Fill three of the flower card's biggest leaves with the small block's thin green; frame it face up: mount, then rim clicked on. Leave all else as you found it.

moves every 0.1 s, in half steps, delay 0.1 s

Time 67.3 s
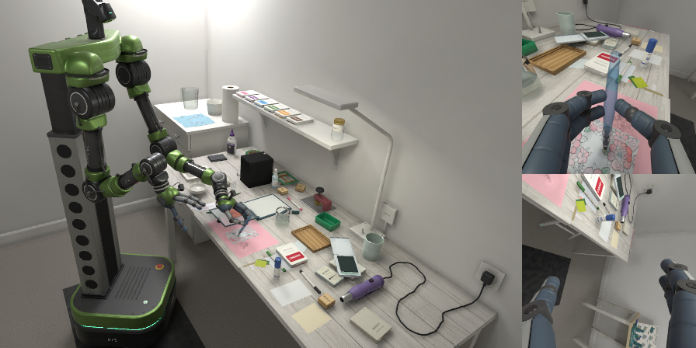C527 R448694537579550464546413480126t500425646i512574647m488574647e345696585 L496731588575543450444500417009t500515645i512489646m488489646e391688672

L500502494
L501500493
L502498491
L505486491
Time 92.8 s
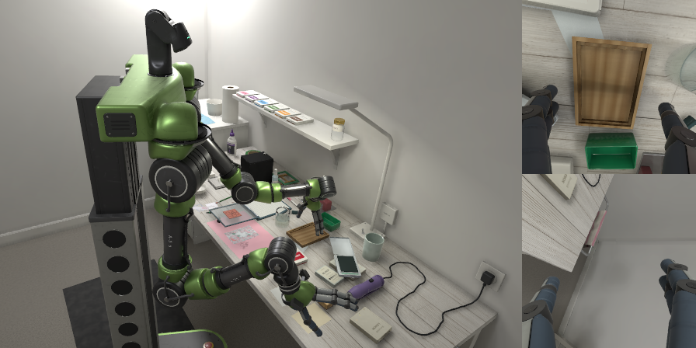C527 R561693427585550481549413490126t500425646i512574647m488574647e450696452 L568736598500600500445500583126t500575646i512426647m488426647e493679568

hold
hold
hold
R499504507493490502500 L499496477498496496500t500496500i500504500m500504500
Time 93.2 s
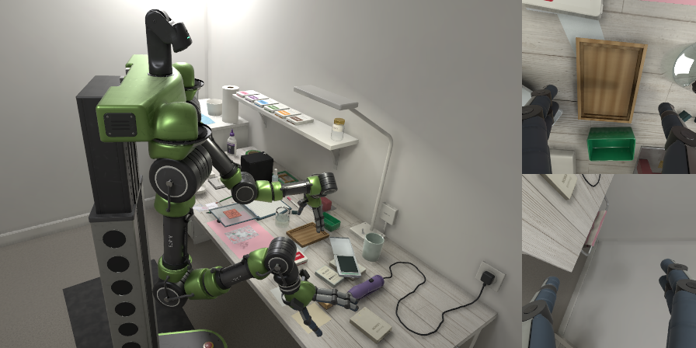C527 R561693427585550481549413490126t500425646i512574647m488574647e450696452 L568733598500600500445500583126t500575646i512426647m488426647e493679568

R500510518486478506500 L500492452494494489500t500488500i500512500m500512500
R499516531475462510500 L504486418490494475500
R499520540470452513500 L507482393487496464500t500489499i500510499m500510499
R501522547464444513500 L506478376484494458500t500490499i500510499m500510499
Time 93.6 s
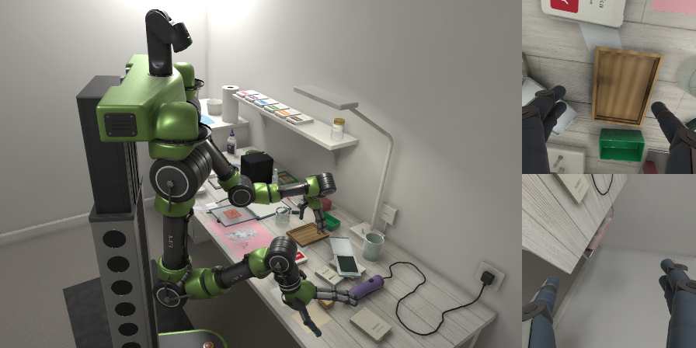C527 R561695431585552489553415506126t500425646i512574647m488574647e450696452 L569731589509600496443508582109t500564646i512438647m488438647e490681566

R503524548463442515500 L506476371481490459500t500489500i500510500m500511500
R503524548461442516500 L507476369477486463500t500488500i500511500m500512500
R504524549461442516500 L510478369474484466500t500487500i500512500m500512500
R503524551463440515500 L510478369470482470500t500488500i500511500m500512500
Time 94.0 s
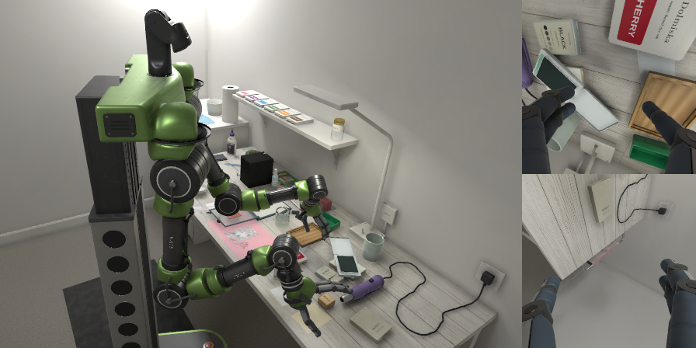C527 R561699439581559506551426543126t500425646i512574647m488574647e450696451 L572727566533593487442531576084t500551646i512450647m488450647e480687559

R503524551463440515500 L510478369469480475500t500488500i500511500m500512500
R503524551462438512500 L510476369469478480500t500488500i500512500m500512500
R504524552464438508500 L510476369470478486500t500488500i500512500m500512500
R503526554466436502500 L510478369473478492500t500489500i500512500m500512500
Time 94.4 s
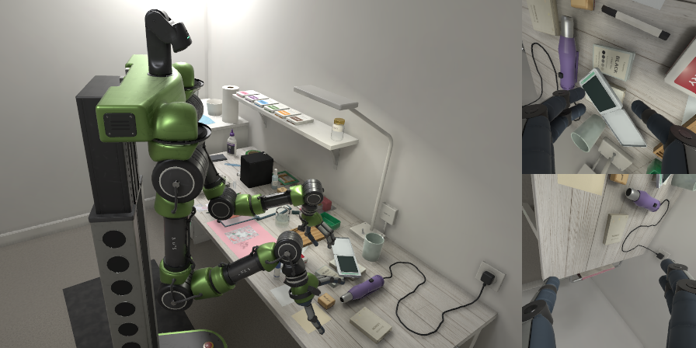C527 R562704449570568519534443575126t500425646i512574647m488574647e452696450 L574722542549584477440552561056t500536646i512463647m488464647e475689555

R503524554469436499500 L511478371473478494500t500495499i500504499m500504499
R501526552471434493500 L511478371477478498500t500481494i500515496m500515496
R501526552475434489500 L510476378480480498500t500497499i500503499m500503499
R500526551479432484500 L509480398486484501500t500484495i500513497m500513497
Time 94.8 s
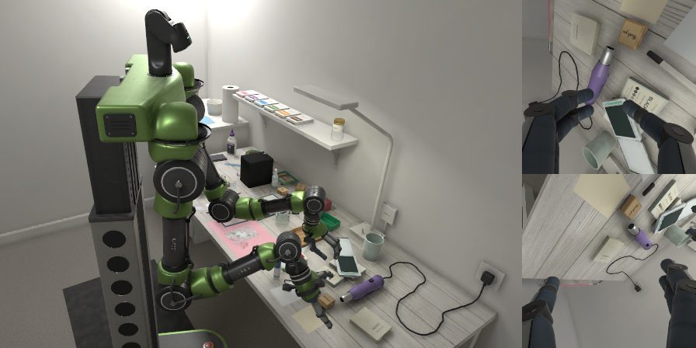C527 R563708459561572532500460591126t500425646i512574647m488574647e450696449 L577718519555578472434562543029t500522643i512475645m488476645e477688549

R503524551483432482500 L504486423490488502500t500507503i500497502m500496502
R503524551486432480500 L502492456
R503524551486432480500
R503526551486432480500
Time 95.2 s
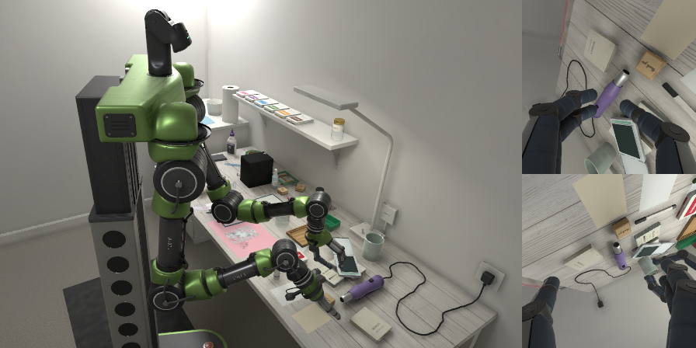C527 R563712468551571549458471586126t500425646i512574647m488574647e446695449 L578715506557578472431563535032t500524645i512476646m488476646e480685544

R503524551486432480500
R504524549486434480500
R504522547486436480500
R503520538489448482500
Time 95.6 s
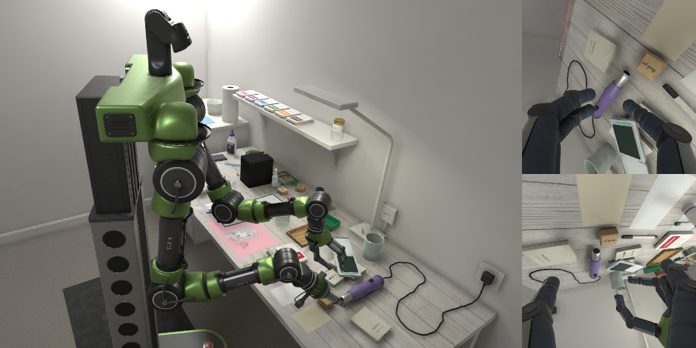C527 R564717477537570561424485563126t500425646i512574647m488574647e445695449 L578715506557577472431563535035t500527645i512474647m488474646e481685544

R502514528492460488500
R498508517495478493500
R498504509
hold
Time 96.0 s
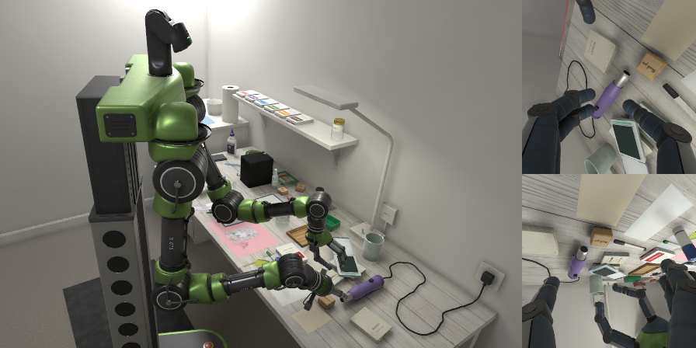C527 R564719482528571565411493545126t500425646i512574647m488574647e448695449 L578715506557577472431563535035t500527645i512474647m488474646e481685544

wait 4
R497500503
hold
hold
hold
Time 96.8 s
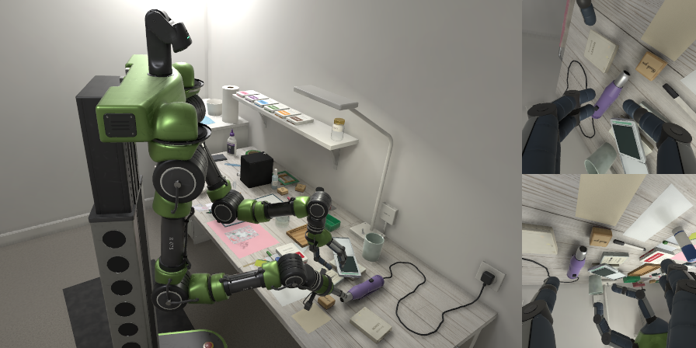C527 R564719482528571565411494545126t500425646i512574647m488574647e448695449 L578715506557577472431563535035t500527645i512474647m488474646e481685544

hold
B499499505
B498498513
B496496523
B494494532
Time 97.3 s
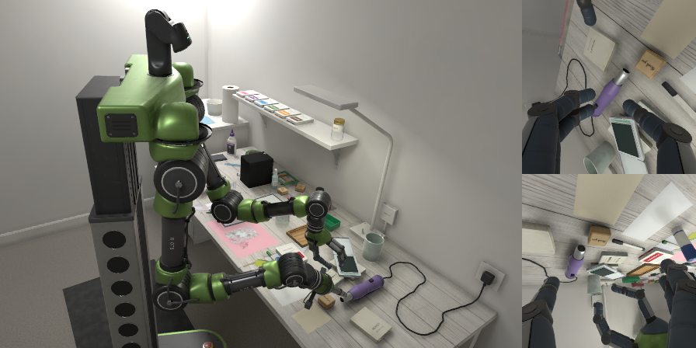C527 R564719483527571565410493544126t500425646i512574647m488574647e449695449 L578716507557577472431563535035t500527645i512474647m488474646e480685544

B492492541
B491491549
B491490557
B490489563
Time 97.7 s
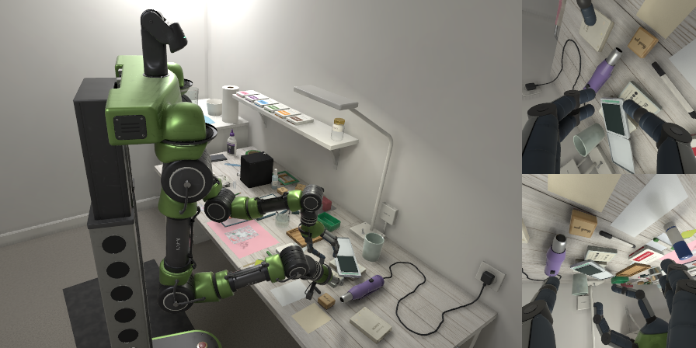C527 R562719496519571568406494532126t500425646i512574647m488574647e452695448 L574715521560577480427563526035t500527645i512474647m488474646e472685546

B488487569
B487486574
B487486578
B487485580
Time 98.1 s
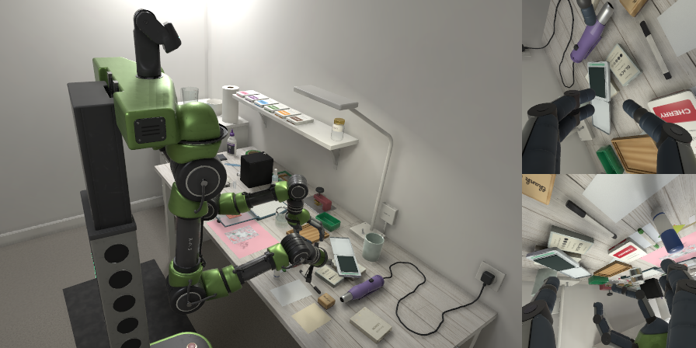C527 R557719517504571571401493513126t500425646i512574647m488574647e459695447 L563716544563577492423563510035t500527645i512474647m488474646e458685547

B487485581
B487485582
B486485581
B486485580
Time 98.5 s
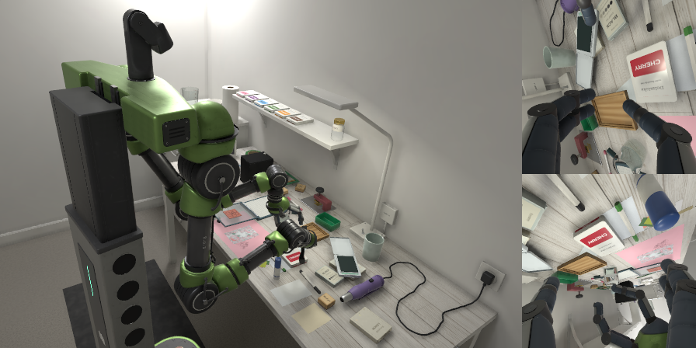C527 R545719540487571570401494488126t500425646i512574647m488574647e467695449 L544715568563577507423563491035t500527645i512474647m488474646e442685546

B487486576
B488487572
B489487567
B490488561
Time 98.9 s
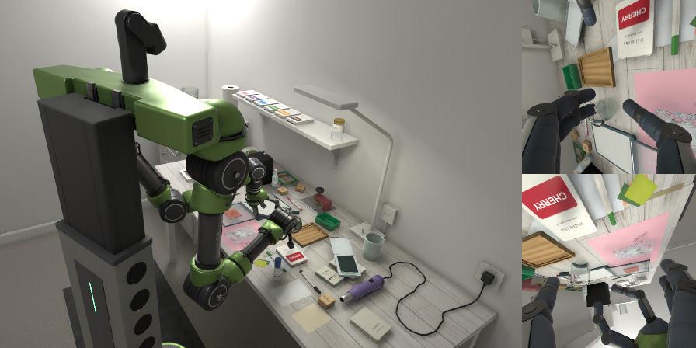C527 R529719558472571565406494466126t500425646i512574647m488574647e473695451 L522715585560577522427563474035t500527645i512474647m488474646e427685540

B491490554
B492492546
B494494538
B495495529
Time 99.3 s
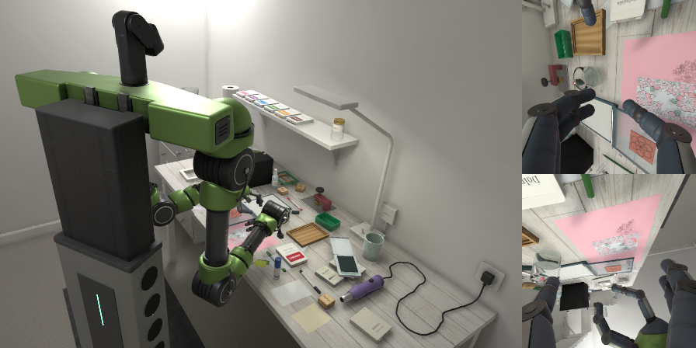C527 R515719569461571559413493451126t500425646i512574647m488574647e478695454 L504715594555577531432563462035t500527645i512474647m488474646e418685534

B496497519
B498498510
hold
hold
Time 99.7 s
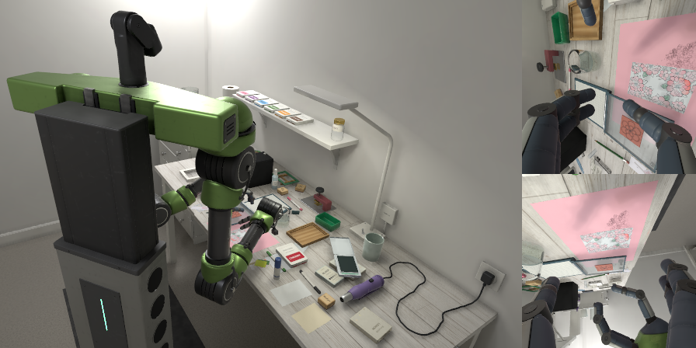C527 R509719572458571557416494446126t500425646i512574647m488574647e479695456 L496715596553577535435563458035t500527645i512474647m488474646e414685531

hold
hold
R497504497 L497504497
R497522497 L497522497
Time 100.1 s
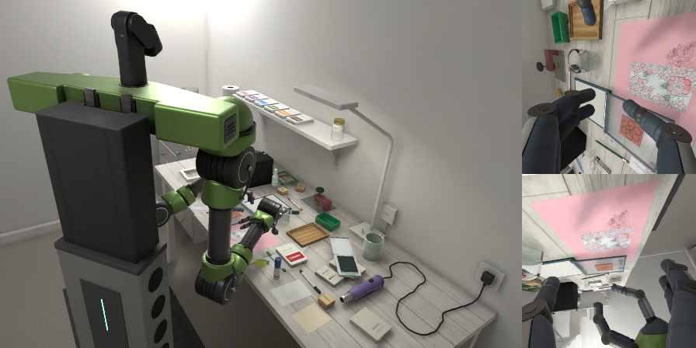C527 R509719572458571557416493445126t500425646i512574647m488574647e480695456 L496715597553577535435563458035t500527645i512474647m488474646e414685531

R498544496 L499544499
R498574496 L500574497499500501500
R500592494 L498592496
R498590496 L498588496499498501500
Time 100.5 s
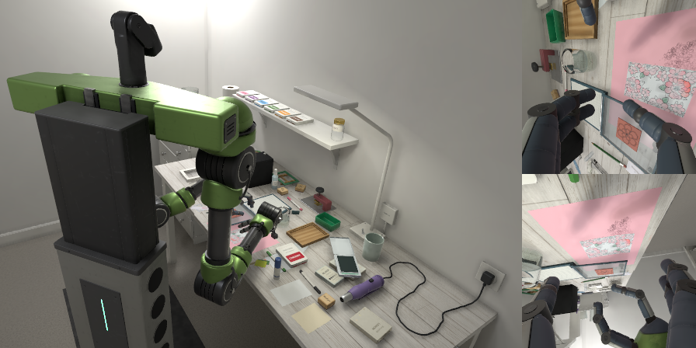C527 R509725572457571556417493445126t500425646i512574647m488574647e479695454 L496722596553578535435563458035t500527645i512474647m488474646e413686530

R498570496 L497570497499498501500
R500540497 L497540497
R500518497
hold
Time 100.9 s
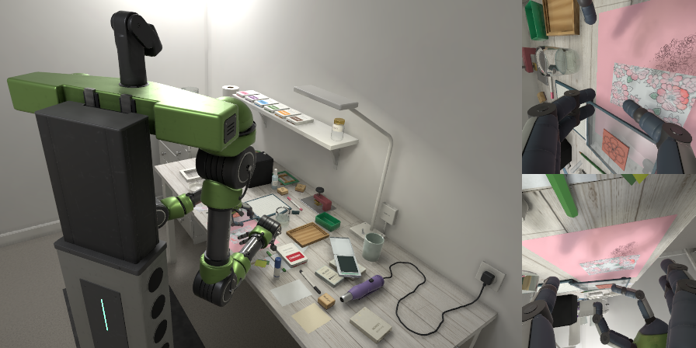C527 R509738572457571557417493445126t500425646i512574647m488574647e478695454 L496734596552579534434562457035t500527645i512474647m488474646e412686529

L499502499
hold
R497504500 L499504499
R496520499500500497500 L499516499
R497538497 L500532497500502500500
